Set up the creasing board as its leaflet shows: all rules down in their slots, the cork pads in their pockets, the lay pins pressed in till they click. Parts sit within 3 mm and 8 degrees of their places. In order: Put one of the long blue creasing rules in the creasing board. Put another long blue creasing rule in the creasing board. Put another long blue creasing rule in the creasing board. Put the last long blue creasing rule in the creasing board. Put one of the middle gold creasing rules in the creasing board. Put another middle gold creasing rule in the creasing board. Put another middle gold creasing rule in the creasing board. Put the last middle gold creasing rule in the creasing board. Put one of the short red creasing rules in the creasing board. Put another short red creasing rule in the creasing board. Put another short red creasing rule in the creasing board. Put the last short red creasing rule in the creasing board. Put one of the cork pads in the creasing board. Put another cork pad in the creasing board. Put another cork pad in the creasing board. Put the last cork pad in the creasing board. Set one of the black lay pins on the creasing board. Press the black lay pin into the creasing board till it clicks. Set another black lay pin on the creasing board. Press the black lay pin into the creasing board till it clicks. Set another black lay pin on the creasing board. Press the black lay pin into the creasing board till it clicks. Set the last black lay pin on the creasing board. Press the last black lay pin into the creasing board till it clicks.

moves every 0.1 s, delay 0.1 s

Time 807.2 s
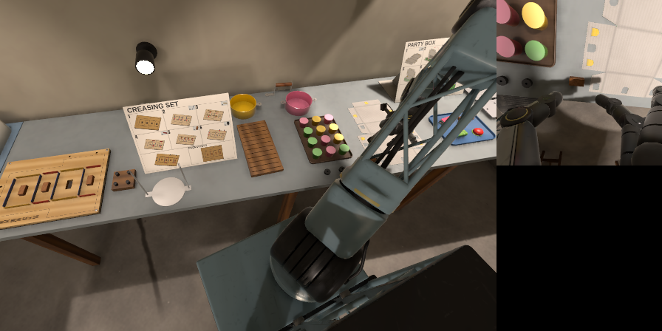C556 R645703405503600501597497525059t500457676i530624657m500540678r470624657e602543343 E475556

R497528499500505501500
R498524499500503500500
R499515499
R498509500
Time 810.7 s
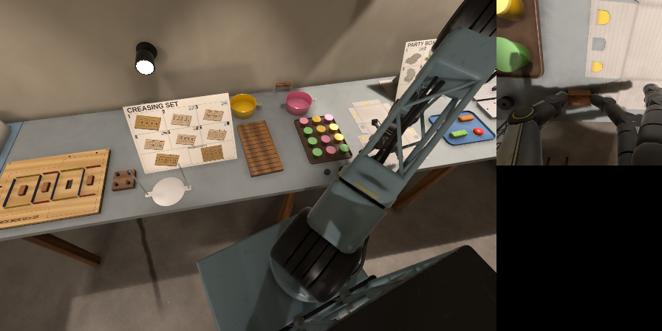C556 R644724405503600501598497519037t500469675i530614666m500530678r470614665e606557354 E475556

R500477500i500492505r500492505e496485489
R499484500i500492505r500492505
Ri500492505r500492505
Ri500492504r500492505
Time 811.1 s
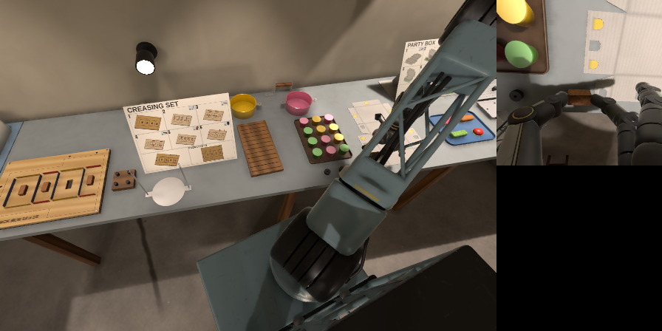C556 R644716405503600501598497519037t500469675i530604672m500530678r470605671e605551350 E475556

hold
R500498500
R497488500t500523492i500496501r500499500
R493476500
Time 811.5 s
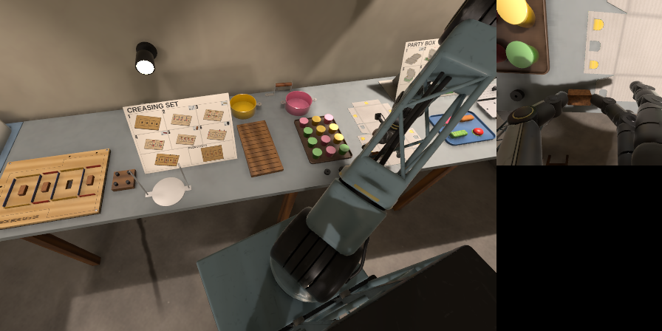C556 R644716405503600501598497519037t500469675i530597675m500530678r470598675e605551350 E475556

R489461499
R487452499500499501500r500498501
R486447500499498501500
R486446500499498501500e480469475
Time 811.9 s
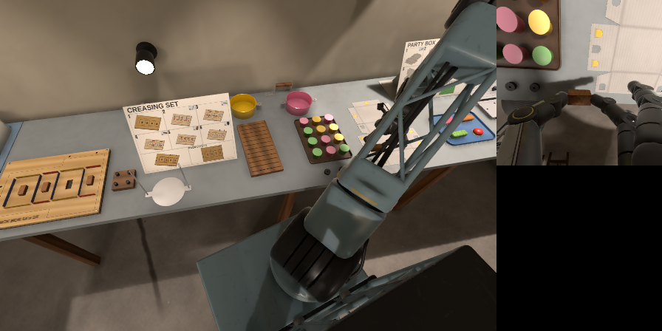C556 R640699404503600501598497519037t500469675i530594676m500530678r470597675e598541345 E475556

R485445500499498501500
R486444499499498501500
R484444500499497502500
R483445501
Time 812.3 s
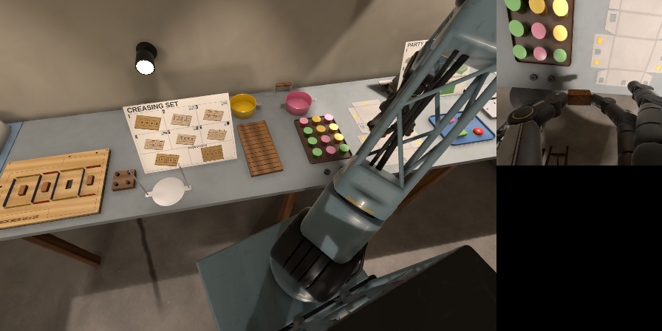C556 R634677405502600501597498522037t500469675i530594676m500530678r470596676e589529334 E475556

R481446499499498501500
R477449500499498501500e476479475
R468457500499498501500
R462468499499498502500
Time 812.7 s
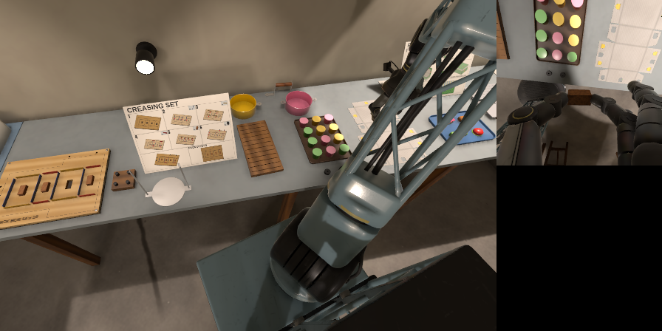C556 R625655404501600500597499525037t500469675i530594676m500530678r470596676e579518324 E475556

R459483500
R464494500
R478500500
hold
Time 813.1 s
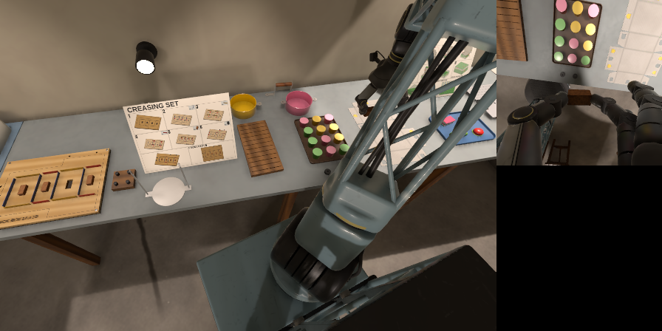C556 R610649404500600500596500527037t500469675i530594676m500530678r470596676e569513319 E475556

hold
hold
hold
hold
B500500502
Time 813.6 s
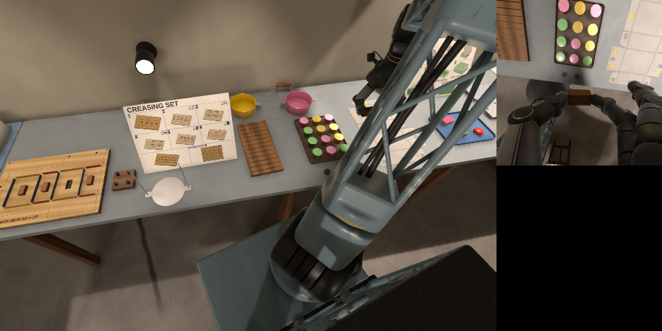C556 R609649404500600500596500527037t500469675i530594676m500530678r470596676e569513318 E475556

B500500507
B500500514
B500500521
R499500500 B500500526
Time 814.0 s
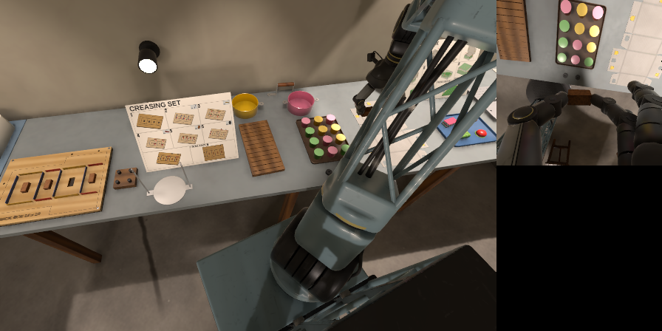C556 R609649404499600500596501527037t500469675i530594676m500530678r470596676e569513319 E475556

B500500532
R499500500500499500500 B500500537
B500500543
B500500548
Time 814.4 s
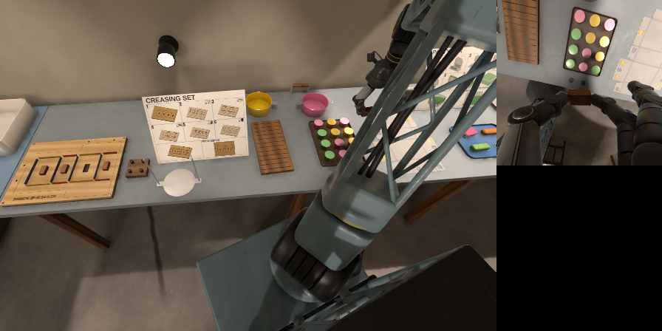C556 R609649404499600500596501527037t500469675i530594676m500530678r470596676e569513318 E475556

R499499501 B500500553
B500500557
R499500500 B500500562
B500500566
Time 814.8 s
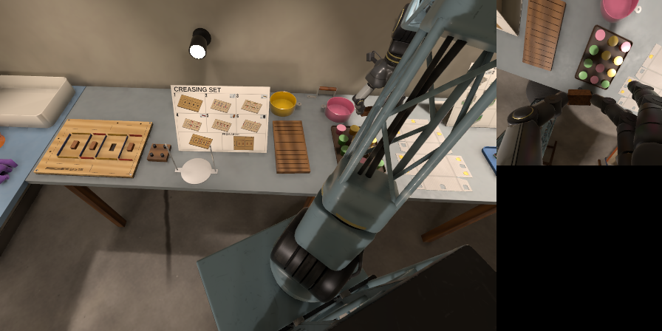C556 R609649404499600500596501528037t500469675i530594676m500530678r470596676e569513319 E475556

B500500570
B500500573
B500500576
B500500578
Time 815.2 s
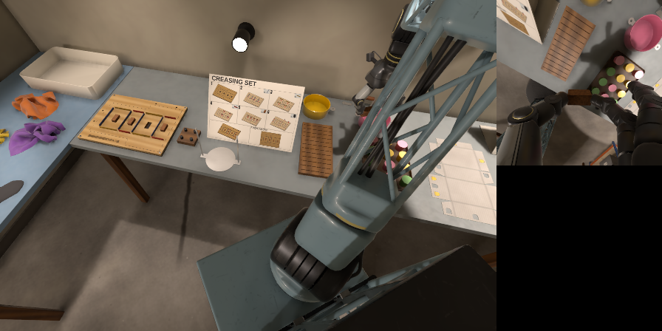C556 R608649404499600500596501528037t500469675i530594676m500530678r470596676e569513319 E475556

B500500581
B500500583
R499499500 B500500585
B500500586
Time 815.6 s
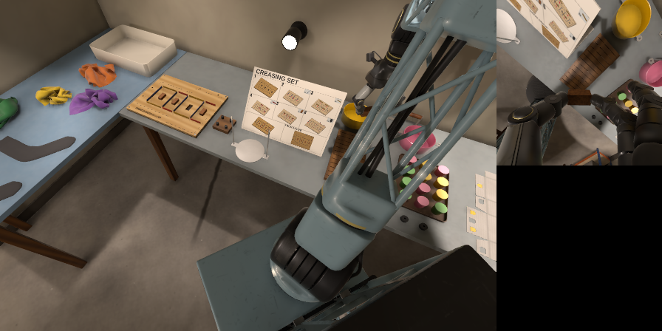C556 R609649404499600500596501528037t500469675i530594676m500530678r470596676e569513319 E475556

B500500586
R500500500m500463484r500499500 B500500586
B500500586
B500500586
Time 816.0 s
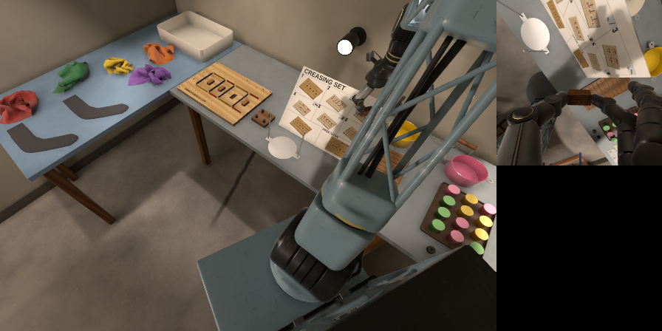C556 R608649404499600499596501528037t500469675i530594676m500530678r470595676e568513319 E475556

B500500584
B500500583
B500500581
B500500579
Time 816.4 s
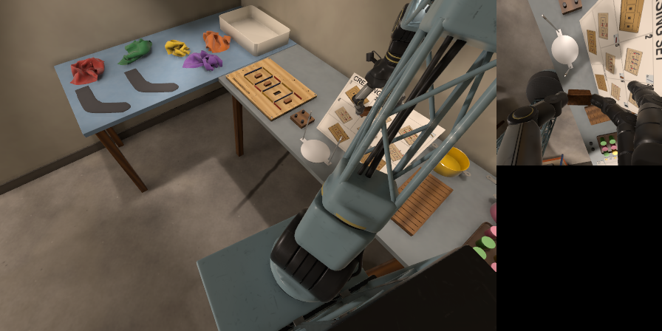C556 R608649404499600499596501528037t500469675i530594676m500529678r470595676e569513319 E475556

B500500576
B500500573
B500500569
B500500565
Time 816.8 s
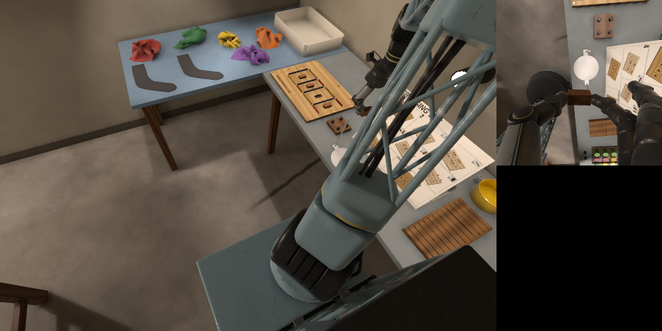C556 R608649404500600499596501528037t500469675i530594676m500529678r470595676e569513319 E475556

B500500562
B500500558
R501500500 B500500553
B500500547
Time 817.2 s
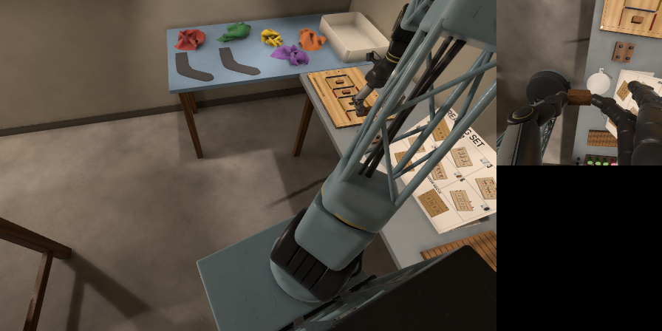C556 R608649404500600499596501528037t500469675i530594676m500529678r470595676e569513319 E475556

R501500499 B500500542
B500500537
B500500531
B500500526
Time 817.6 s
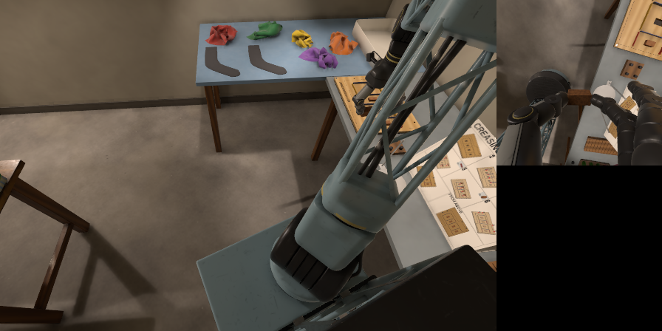C556 R609649404500600500596501528037t500469675i530594676m500529678r470595676e569513319 E475556

B500500520
B500500514
R501500499 B500500507
B502500501
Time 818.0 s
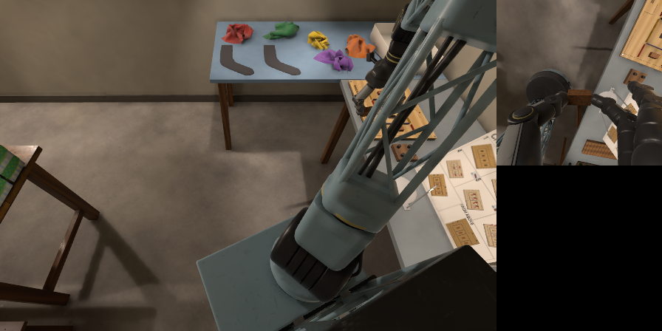C556 R609649404500600500596501528037t500469675i530594676m500529678r470595676e569513319 E475556

R501500500 B507500494
B516500486
B525499478
R500500501 B534499471
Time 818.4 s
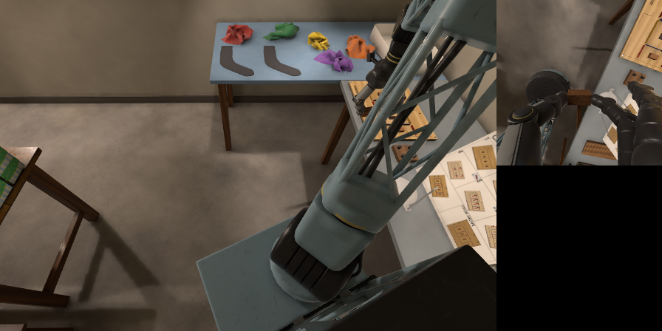C556 R609649404499600500596501528037t500469675i530594676m500529678r470595676e569513319 E475556

R501500500500501500500 B542499465
B549498459
B556497451
R501500500 B562497447
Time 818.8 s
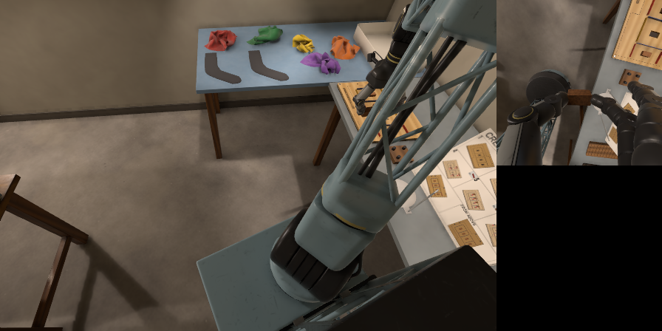C556 R609649404500600500596500527037t500469675i530594676m500529678r470595676e569513319 E475556

B567497445
B570496441
B573496438
B575495437
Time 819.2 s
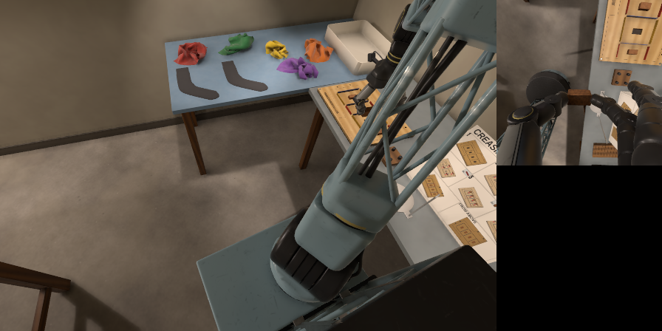C556 R609649404500600500596500527037t500469675i530594676m500529678r470595676e569513318 E475556

R500500500 B575495437
B573496439
B571496442
B568496443
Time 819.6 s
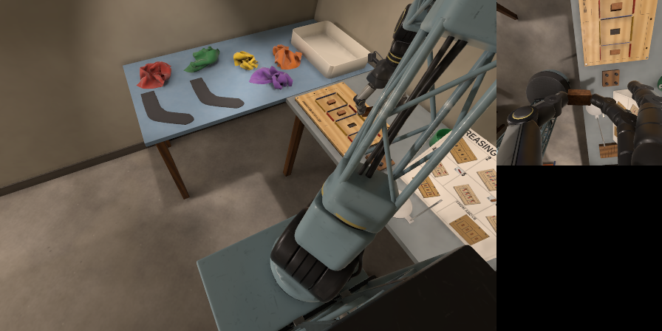C556 R609649404499600500596501527037t500469675i530594676m500529678r470595676e569513318 E475556

B564496446
B558497452
B551497458
R500500500 B544498464
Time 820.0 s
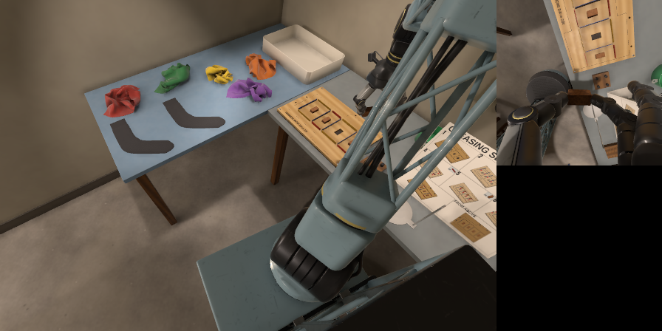C556 R609649404500600500596501527037t500469675i530594676m500529678r470595676e569513318 E475556

R500500500 B536498471
B528499478
B519499485
R499499499 B509499493
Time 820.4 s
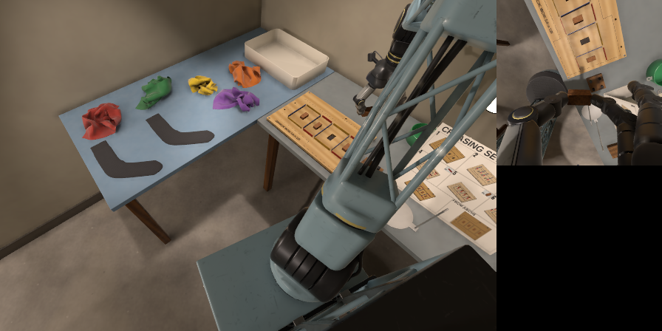C556 R609649404499600500596501527037t500469675i530594676m500529678r470595676e569513318 E475556

hold
hold
hold
hold
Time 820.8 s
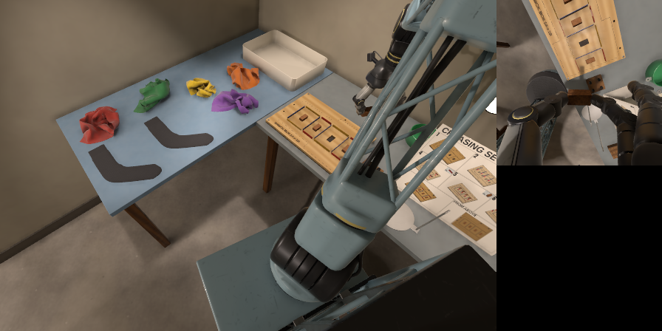C556 R609649404500600500596501527037t500469675i530594676m500529678r470595676e569513319 E475556

hold
hold
hold
hold
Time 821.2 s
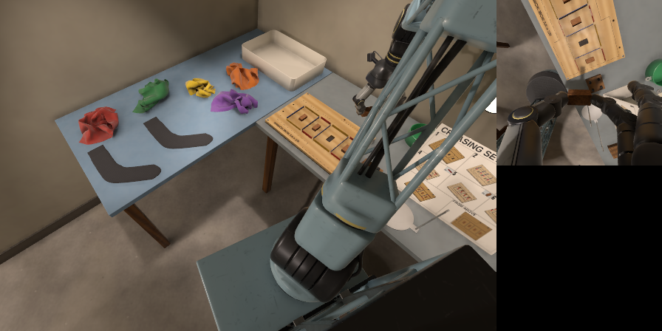C556 R609649404499600500596501527037t500469675i530594676m500529678r470595676e569513319 E475556

R496502510 B500500500
R491505522501499500500
R488516531502496499500
R489528532504493499500
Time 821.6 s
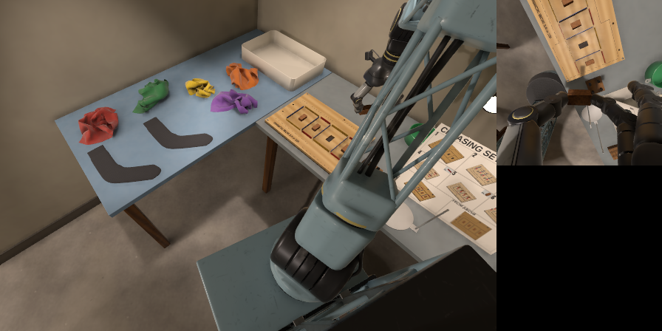C556 R607650408499600500596500527037t500469675i530594676m500529678r470595676e569514321 E475556

R493539528506491499500
R497547523507490499500
R499551517508489499500t500522493m500462483e522519521
R500553514509489499500e526521519
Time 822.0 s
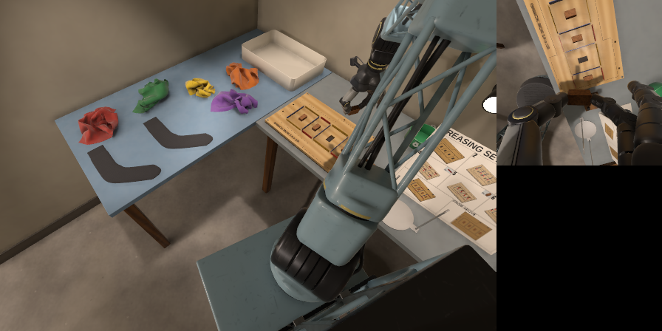C556 R604664420500600506592497538037t500469675i530594676m500529678r470595676e574521332 E475556

R501553513509489499500e528523519
R502553513509489500500
R501553513508489500500
R502552512508490500500
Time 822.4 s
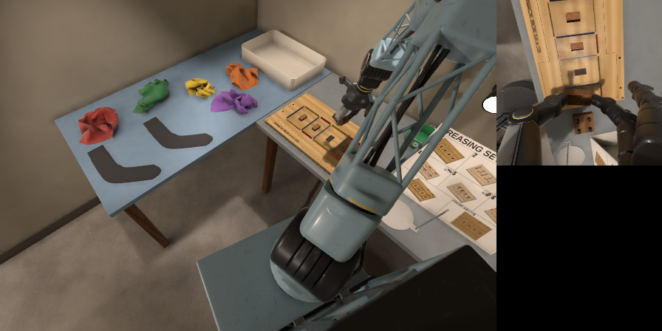C556 R604686426499599517585492552037t500469676i530594676m500529677r470595676e585530341 E475556

R501549513507492500500
R502545512506493501500
R502535509505496501500
R501526506503498500500
